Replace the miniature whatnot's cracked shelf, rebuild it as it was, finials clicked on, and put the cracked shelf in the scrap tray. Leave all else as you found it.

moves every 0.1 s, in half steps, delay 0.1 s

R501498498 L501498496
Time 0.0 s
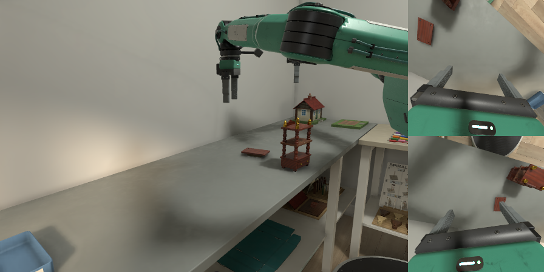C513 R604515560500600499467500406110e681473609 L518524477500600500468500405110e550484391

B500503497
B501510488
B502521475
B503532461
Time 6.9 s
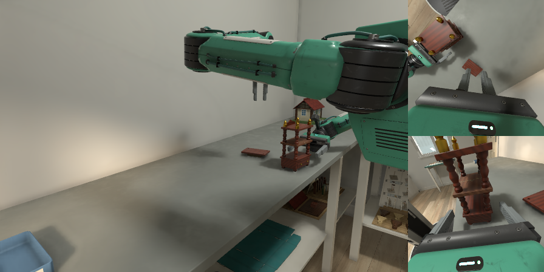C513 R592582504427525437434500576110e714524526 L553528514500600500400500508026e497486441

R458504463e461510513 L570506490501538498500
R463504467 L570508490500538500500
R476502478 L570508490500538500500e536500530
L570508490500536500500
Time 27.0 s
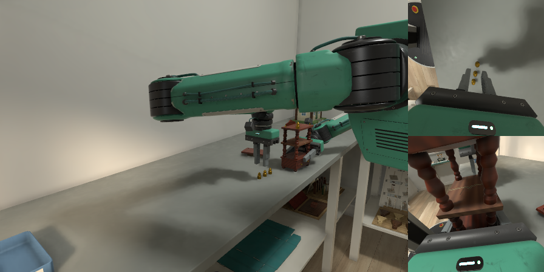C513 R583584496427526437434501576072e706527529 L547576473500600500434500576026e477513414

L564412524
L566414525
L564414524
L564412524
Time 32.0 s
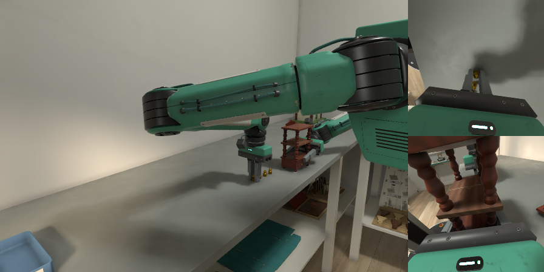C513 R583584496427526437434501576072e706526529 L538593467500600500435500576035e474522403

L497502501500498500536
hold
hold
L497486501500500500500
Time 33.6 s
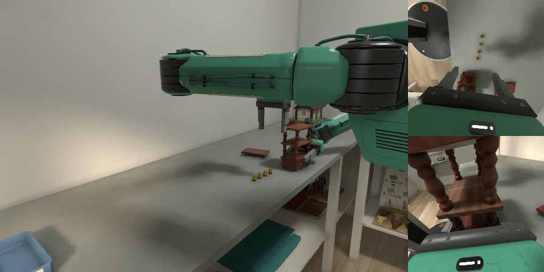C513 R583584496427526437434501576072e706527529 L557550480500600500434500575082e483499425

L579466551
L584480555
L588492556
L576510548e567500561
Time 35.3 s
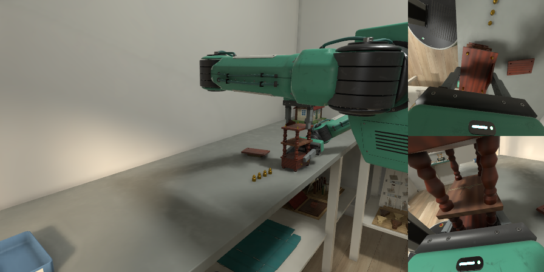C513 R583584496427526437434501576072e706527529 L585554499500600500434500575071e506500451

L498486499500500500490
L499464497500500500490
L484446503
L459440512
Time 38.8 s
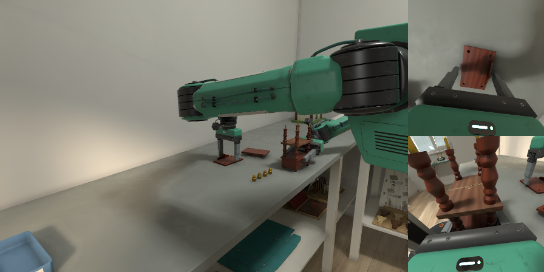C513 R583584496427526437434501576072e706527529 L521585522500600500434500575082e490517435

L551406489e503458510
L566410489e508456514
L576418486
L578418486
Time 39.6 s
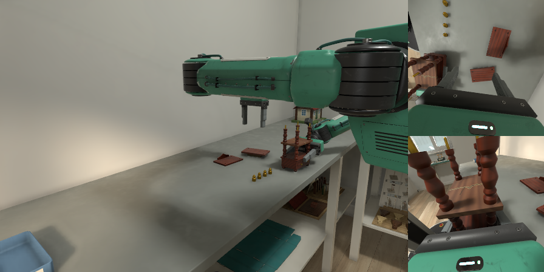C513 R583584496427526437434501575072e706527529 L550551517500600500434500575082e496501442

L601458482e542472537
L607470483e545482538
L610486481e549494540
L612492480e557494543
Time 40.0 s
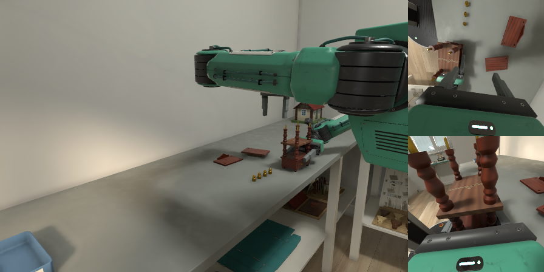C513 R583584496427526437434501575072e706527529 L572544514500600500434500575082e505496450

L599504482
L576516486
L544520491
L519514494
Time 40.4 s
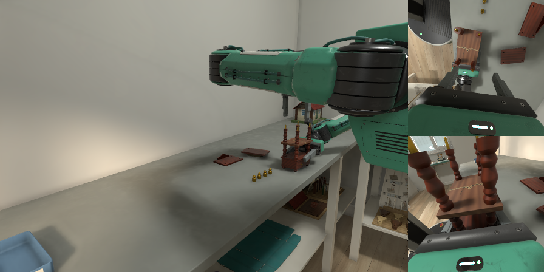C513 R583584496427526437434501575072e706527529 L588546511500600500434500575082e513496456

hold
hold
hold
L499500497500500500460
L499500497500500500460
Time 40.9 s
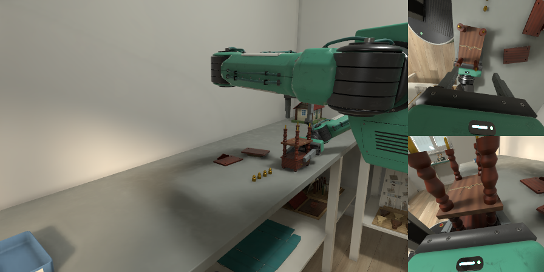C513 R583584496427526437434501575072e706527529 L589548511500600500434500575082e515497457

L499500497500500500460
L498498499501500498476
hold
hold
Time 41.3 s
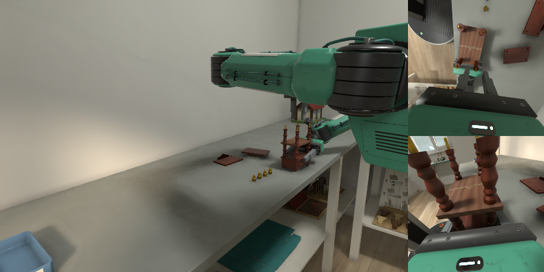C513 R583584496427526437434501575072e706527529 L589548511500600500434500575026e514498457

L501514496
L501540496
L501560498
L501564498
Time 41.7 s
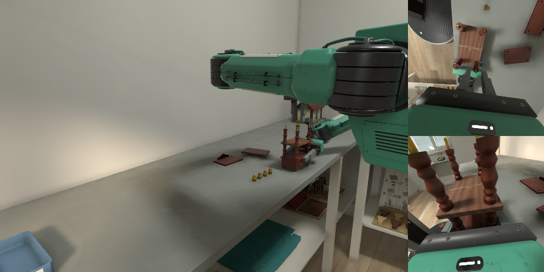C513 R583584496427526437434501575072e706527529 L589551511501600500434500575026e514500457

L501550498
L501526498e501510503
L499508497
hold
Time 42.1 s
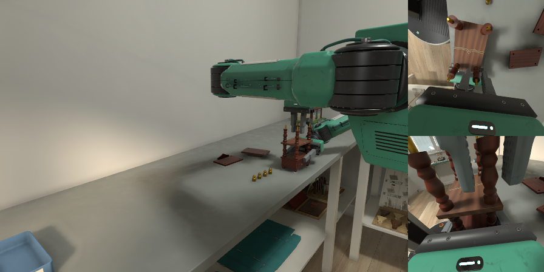C513 R583584496427526437434501576072e706527529 L590562511501600500434500575026e514505457

hold
hold
L501498498500500500474
hold
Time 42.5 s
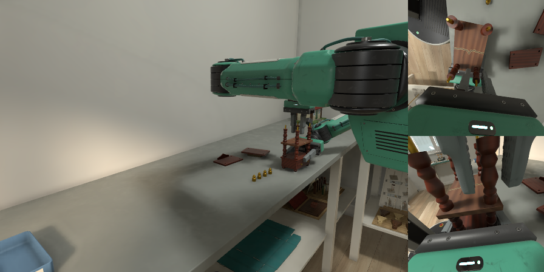C513 R583584496427526437434501576072e706527529 L589562511501600500434500575024e514505457

hold
hold
L499478497
L499444497
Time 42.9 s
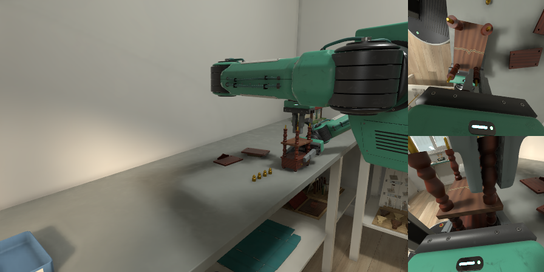C513 R583584496427526437434501576072e706527529 L590562511500600500434500575013e514505457

L499416497
L498408499
L480424501
L450454503e472474479
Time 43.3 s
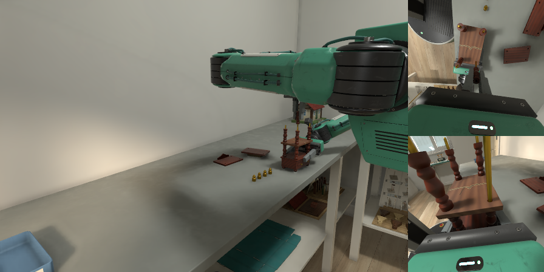C513 R583584496427526437434501575072e706527529 L589545511501600500434500576013e514498457

L425498506
L421540507
L425568506
L428576505
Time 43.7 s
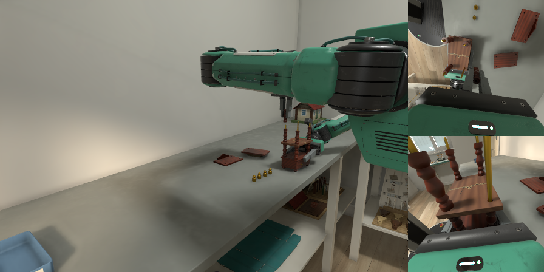C513 R583584496427526437435501576072e706527529 L575548513501600500434501575013e507497452

L428576505
L430576506
L433576507e473534475
L438582505
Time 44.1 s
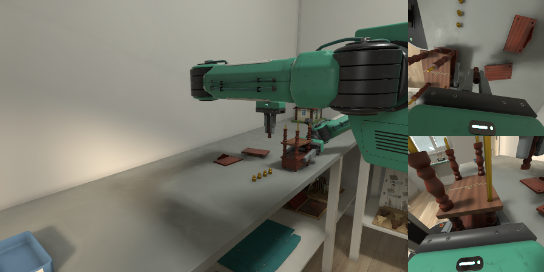C513 R583584496427526437435501576072e706527529 L559566514501600500434501576013e498508444

L454584504
L475586499
L492574499501500503500
L499560497
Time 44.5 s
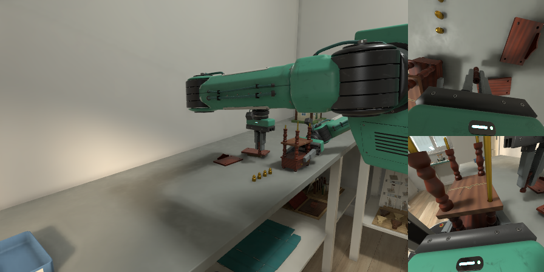C513 R583584496427526437435501576072e706527529 L552582515501600500434501575013e496515442

L503538499
L501520498
L500508500
hold
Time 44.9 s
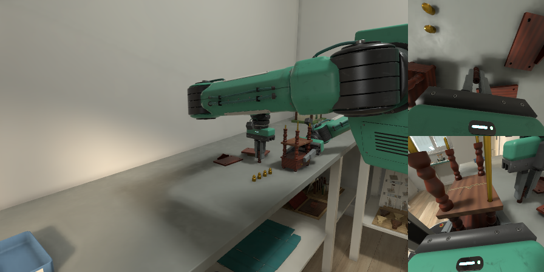C513 R583584496427526437434501576072e706527529 L552589515500600500434500575013e497520442

hold
L499502497500500500513
hold
hold
hold
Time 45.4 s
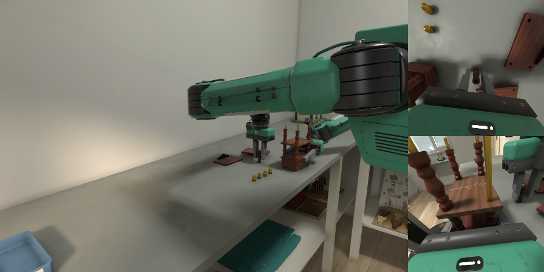C513 R583584496427526437434501576072e706527529 L552589515500600500434500575026e497520442

L500476500e498484499
L500440500e496464500
L500408500e494454500
L499398497e494448500
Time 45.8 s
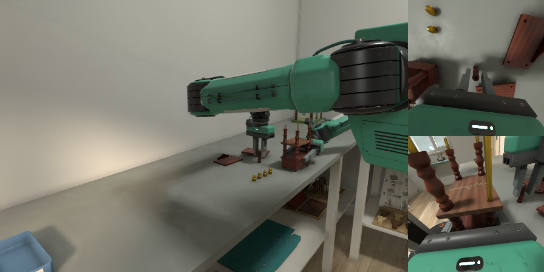C513 R583584496427526437434501576072e706527529 L552582515500600500434500575026e496514442

L503394497
L508394495
L524398492
L539406487
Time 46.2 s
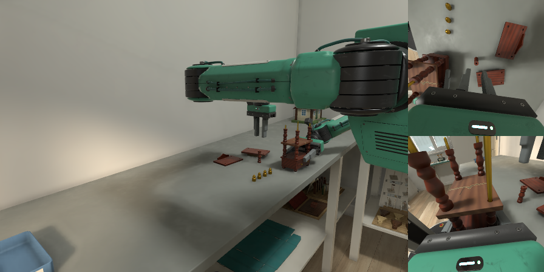C513 R583584496427526437434501576072e706527529 L553563515500600500434500575026e496506442

L559424479e523458519
L578444474
L590468470
L599486469
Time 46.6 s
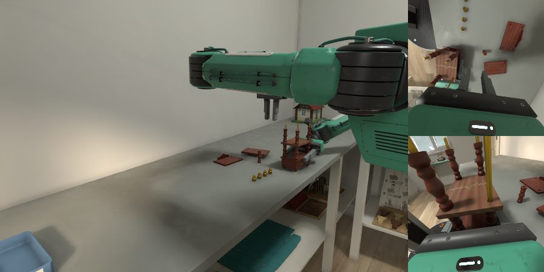C513 R583584496427526437434501575072e706527529 L567546510500600500434500575026e502497447

L599494469
L599498469e549492535
L595506469
L581518473
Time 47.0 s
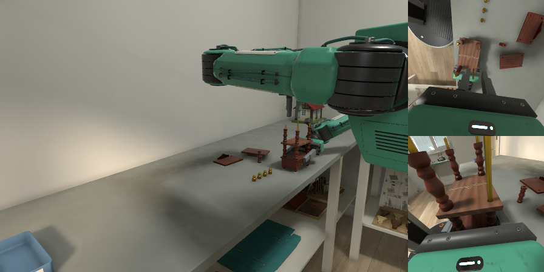C513 R583584496427526437434501575072e706527529 L585545505499600500434500576026e509495453

L556536481501498498500
L525554490
L503562497
L499560497
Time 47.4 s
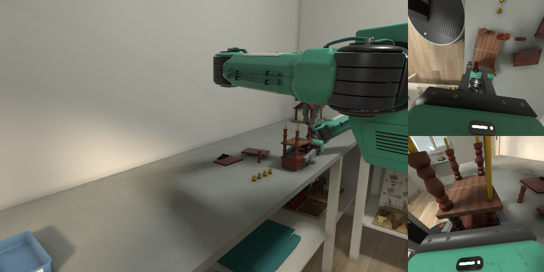C513 R583584496427526437434501576072e706527529 L598552502500600500434500575026e516499458

L499546497
L501526498
L498508499
hold
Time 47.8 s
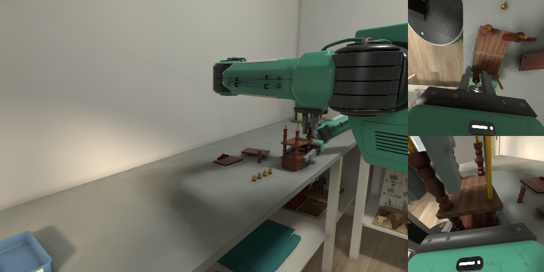C513 R583584496427526437434501576072e706527529 L598562502500600500434500575026e516505458

hold
hold
L501498498500500500474
hold
hold
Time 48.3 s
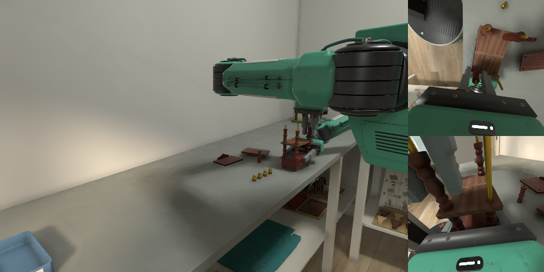C513 R583584496427526437434501576072e706527529 L598562502500600500434500575013e516505458

L499498497
L499478497
L499444497e499464497
L499416497
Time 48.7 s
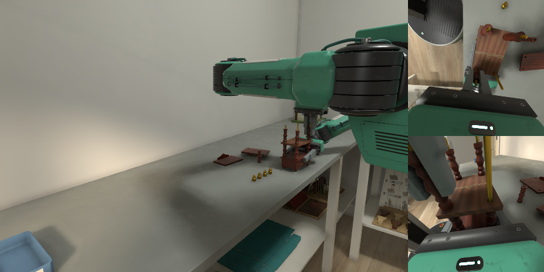C513 R583584496427526437434501576072e706527529 L598561502500600500434500575013e516504458

L499408497
L482414502
L450428507
L417450511
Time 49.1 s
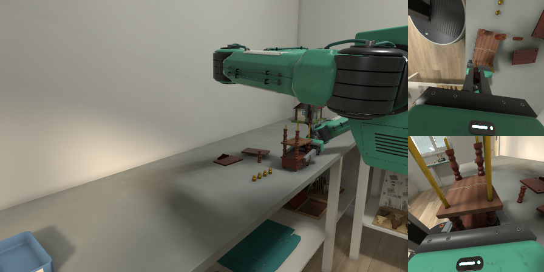C513 R583584496427526437435501576072e706528529 L597543502500600500434500575013e516494457

L397480513
L392510515e436510455
L392534515
L399554513
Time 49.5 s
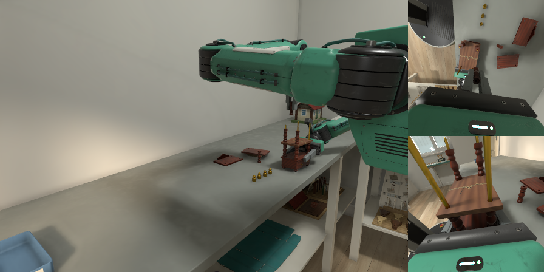C513 R583584496427526437434501576072e706527529 L577538505501600500434500575013e504493448

L408570512
L416578513
L421586511500502500500
L433590509e476542474
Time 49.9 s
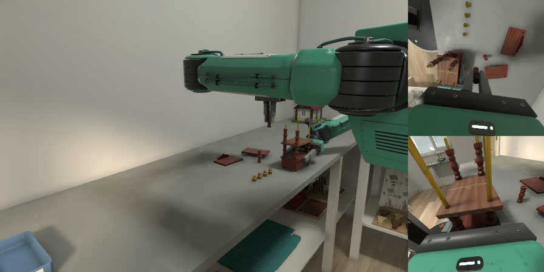C513 R583584496427526437434501576072e706527529 L558552508500600500434500575013e494501440

L448600506
L469606503
L489604500
L498592499
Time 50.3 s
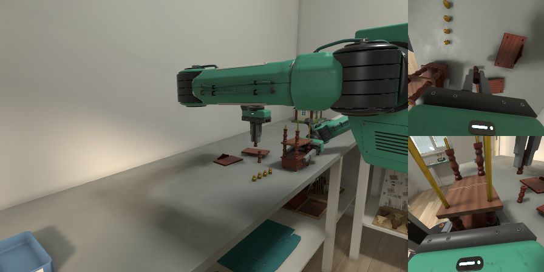C513 R583584496427526437435501576072e706527529 L546575510500600500434501575013e491514436

L501570498
L501546498
L501522498
L500508500
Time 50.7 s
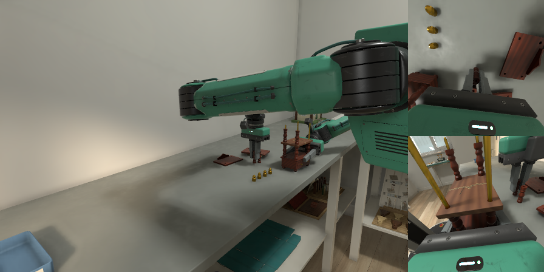C513 R583584496427526437435501576072e706527529 L546588510500600500434500575013e492521436

hold
hold
L501502498500500500513
hold
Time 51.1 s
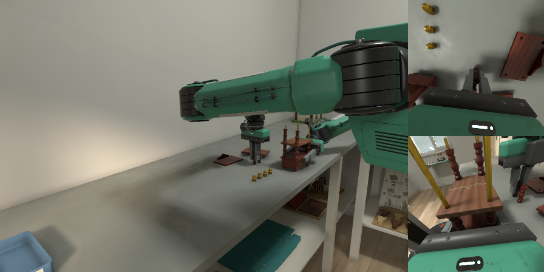C513 R583584496427526437434501576072e706527529 L546589510500600500434500576013e492521436

hold
hold
L499476497e499486502
L498440499e497464503
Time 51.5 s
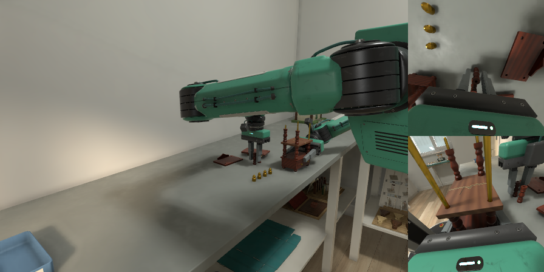C513 R583584496427526437434501576072e706527529 L546589510500600500434500576026e492521436

L503410497
L514402490
L525402484
L535402481
